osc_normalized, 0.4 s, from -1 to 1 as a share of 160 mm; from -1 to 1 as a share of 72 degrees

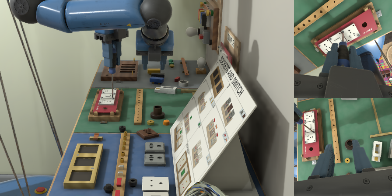R 510 -175 180, 0 67 -75, 100 0 -1, 37. L 385 -52 151, 0 0 -100, -68 -73 0, 22. Base. Camera 487 -1382 510, 0 94 -34, 100 0 1

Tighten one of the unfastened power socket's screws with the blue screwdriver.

[0.000, 0.000, 0.000, 0.000, 0.000, 0.000, 0.21, 0.001, 0.000, -0.042, 0.000, 0.001, -0.063, 1.00, 0.000, 0.000, 0.000]
